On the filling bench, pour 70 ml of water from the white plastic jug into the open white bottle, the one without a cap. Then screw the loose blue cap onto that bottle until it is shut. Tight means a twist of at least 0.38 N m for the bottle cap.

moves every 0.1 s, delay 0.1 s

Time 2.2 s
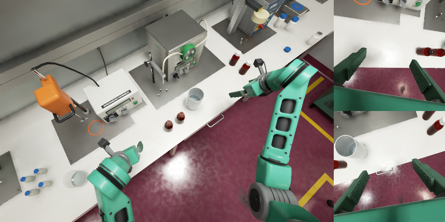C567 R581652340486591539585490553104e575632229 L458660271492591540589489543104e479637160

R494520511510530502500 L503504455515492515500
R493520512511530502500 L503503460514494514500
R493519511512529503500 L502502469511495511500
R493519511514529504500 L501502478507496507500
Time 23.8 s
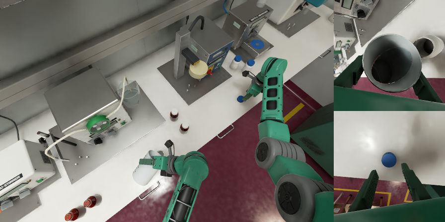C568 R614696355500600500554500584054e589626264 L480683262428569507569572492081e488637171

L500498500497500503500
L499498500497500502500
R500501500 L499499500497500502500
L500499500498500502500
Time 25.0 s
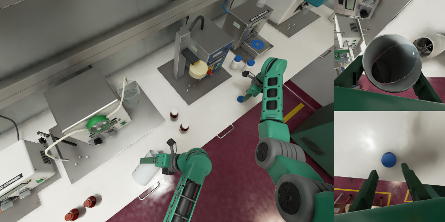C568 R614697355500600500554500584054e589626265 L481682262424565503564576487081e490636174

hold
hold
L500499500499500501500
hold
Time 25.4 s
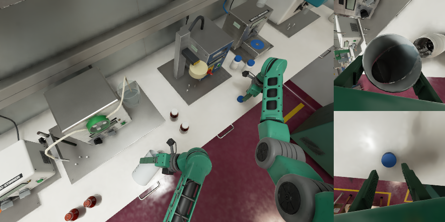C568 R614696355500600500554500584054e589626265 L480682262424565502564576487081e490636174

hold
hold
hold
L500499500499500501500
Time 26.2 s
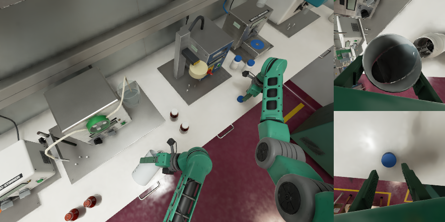C568 R614696355500600500554500584054e589626264 L480682262423564502563576486081e490636175

L500499500499500501500
hold
hold
hold
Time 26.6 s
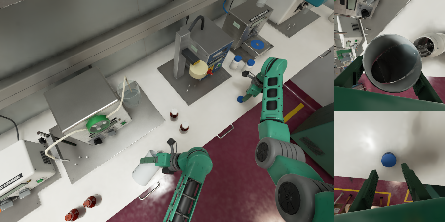C568 R614696355500600500554500584054e589626265 L480682262423563501563577485081e491636175

L500499500499500501500
hold
hold
hold
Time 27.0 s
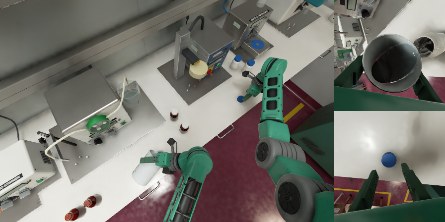C568 R614697355500600500554500584054e589626265 L480681262422563501562577485081e491636176

hold
L500499501499500501500
hold
hold
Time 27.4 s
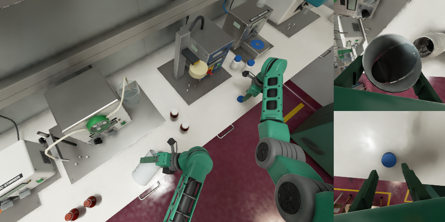C568 R614697355500600500554500584054e589626265 L480681262422563501562577484081e491636176

hold
hold
L501499500499500501500
hold
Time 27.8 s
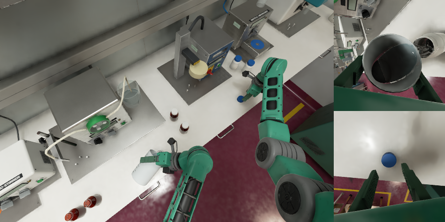C568 R614697355500600500554500584054e589626265 L480681262422562500562577484081e491635176

hold
hold
hold
hold
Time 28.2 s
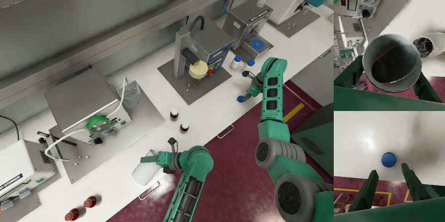C568 R614696355500600500554500584054e589626264 L481681262422562500561577484081e491635177

hold
hold
hold
hold
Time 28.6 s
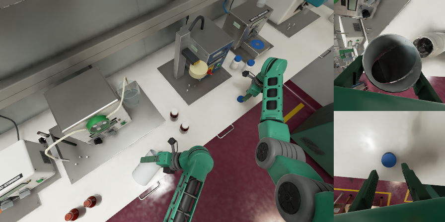C568 R614696355500600500554500584054e589626265 L481681262422562500561577484081e491635177

L500499500499500501500
hold
L500499500499500501500
L500499500499500501500
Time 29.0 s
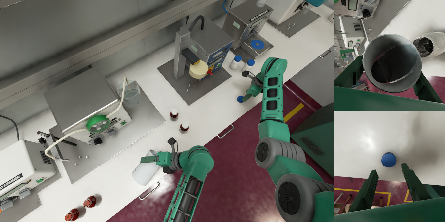C568 R614697355500600500554500584054e589626265 L481681262421562499561578483081e491635177

hold
L500499501499500501500
hold
hold
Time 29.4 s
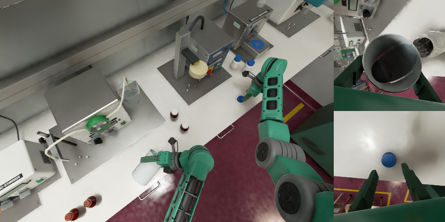C568 R614696355500600500554500584054e589626265 L481681262421561499560578482081e492635177

hold
hold
hold
hold
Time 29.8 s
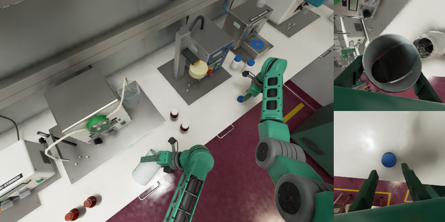C568 R614697355500600500554500584054e589626265 L481681262421561499560578482081e492635178

hold
L500500500500500500500
L500501499502500499500
L500502499504500497500
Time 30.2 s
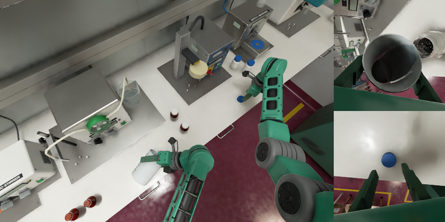C568 R614696355500600500554500584054e589626265 L481681262421561499560578482081e492635178

L499503499507500494500
L499504500510500491500
L499503499509500492500
L499502499507500494500
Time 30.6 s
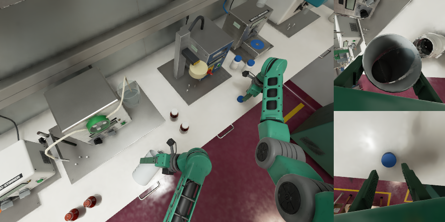C568 R614696355500600500554500584054e589626265 L481682262425566504566575489081e489636173

L499500498507500494500
L498500497510500491500
L496498495513500489500
L494496494515500488500
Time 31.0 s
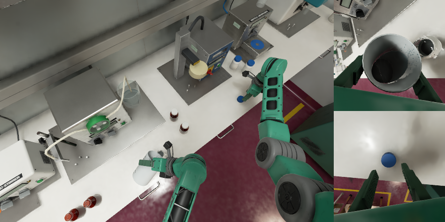C568 R614696355500600500554500584054e589626264 L480683262431572511572570496081e486637166

L493493493516500487500
L493492492516500487500
L492492492515499487500
L490491492515498488500
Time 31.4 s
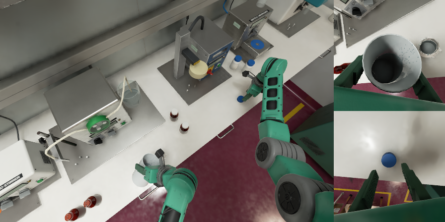C568 R614696355500600500554500584054e589626265 L478681259446579528584554510081e481637152

L484489493515496490500
L479488493515493492500
L472490494513489493500
L467491495512485494500
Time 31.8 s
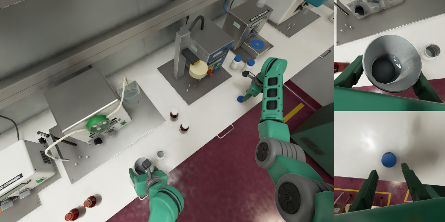C568 R614697355500600500554500584054e589626265 L472677256455579542589538524081e478634138

L464494495512484495500
L464498495512484496500
L464502494511484496500
L463506494511483496500
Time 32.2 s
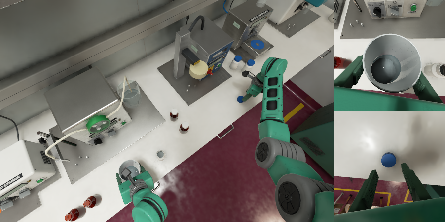C568 R614696355500600500554500584054e589626265 L461675254453576546586526544081e481632131

L464509494511483496500
L464513494512484496500
L466515494511485496500
L469516495510487497500
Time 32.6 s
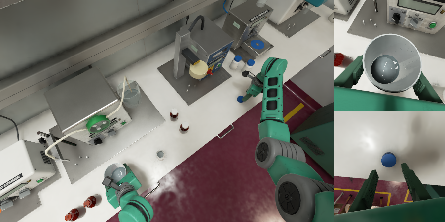C568 R614696355500600500554500584054e589626264 L445678252447571546573511567081e486632128

L477512497507490498500
L485510497504493498500
L493504498502496499500
L498502499
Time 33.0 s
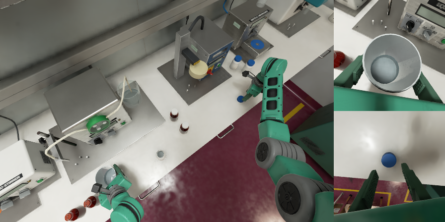C568 R614696355500600500554500584054e589626264 L436683250443569546564501577081e490632129

hold
hold
hold
L504498501499502500500
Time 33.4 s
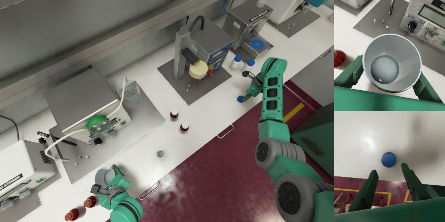C568 R614696355500600500554500584054e589626265 L435684250443568545562500579081e490632129

L508498502498504501500
L516497503496507502500
L523496503494511503500
L530494505492514503500
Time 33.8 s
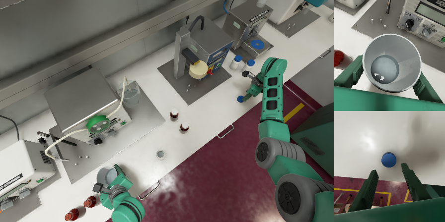C568 R614696355500600500554500584054e589626264 L438684251444569546565503576081e489632129

L533495505490515504500
L535494506490515504500
L536494506490516504500
L535494506490516504500
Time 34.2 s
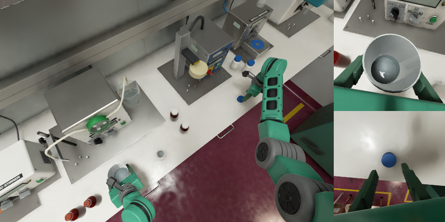C568 R614697355500600500554500584054e589626265 L449682252449572547576513563081e484632128

L535495505490516504500
L535494505490516504500
L535494505489516504500
L532495505489514505500
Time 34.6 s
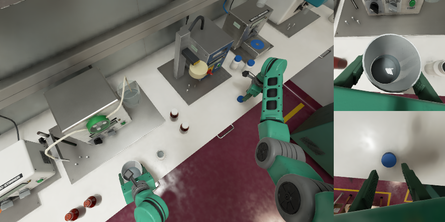C568 R614696355500600500554500584054e589626265 L462680254455575547587525543081e480632131

L527497506489512505500
L520499506488508507500
L514501505487505508500
L509502505487502510500
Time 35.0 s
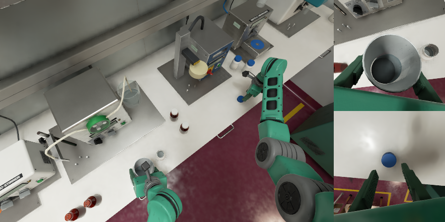C568 R614697355500600500554500584054e589626264 L474679256457580542590538521081e478634138

L506503505487501511500
L504504506487500511500
L505503506487500511500
L505503505487500511500
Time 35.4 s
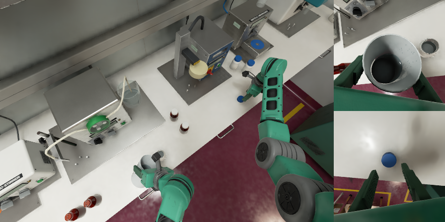C568 R614696355500600500554500584054e589626264 L477680258447579529584553511081e480637151

L505502505487500511500
L504502505488500510500
L504501505490500509500
L503501503492500507500
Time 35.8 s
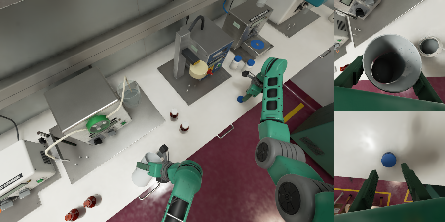C568 R614696355500600500554500584054e589626264 L479681260436575516576565501081e485637162

L502500502494500505500
hold
hold
hold
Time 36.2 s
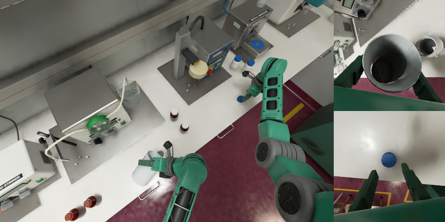C568 R614696355500600500554500584054e589626264 L480681262431571510571570495081e487636168

hold
L500500500
hold
hold
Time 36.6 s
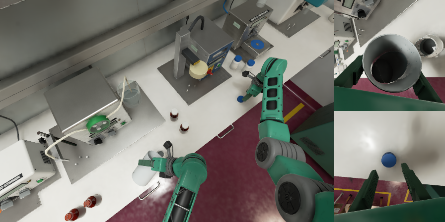C568 R614696355500600500554500584054e589626265 L480681261431571510571570495081e487636168

hold
hold
hold
hold
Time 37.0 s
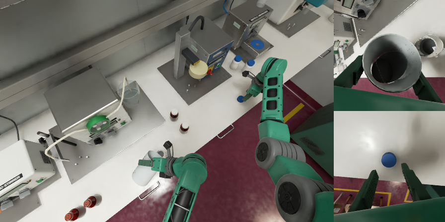C568 R614696355500600500554500584054e589626265 L480681261431571510571570495081e487636168

hold
L500500500498500502500
L500500500497500503500
L501500501496500504500
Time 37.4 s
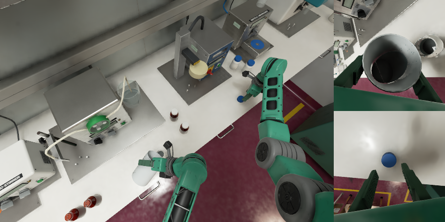C568 R614697355500600500554500584054e589626265 L480681261430571510571570495081e487636168

L501500501495500505500
L502500502494500505500
L501500501494500505500
L501499502494500505500
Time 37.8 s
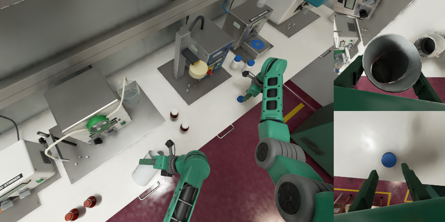C568 R614697355500600500554500584054e589626264 L480682262427568506567574491081e489636172

L501499501494500505500
L501499501496500504500
L500499500497500502500
L500499500498500502500
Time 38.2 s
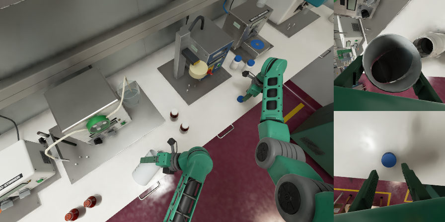C568 R614696355500600500554500584054e589626264 L481681262422563501562577485081e491635176

hold
L501499501499500501500
L500499500
hold
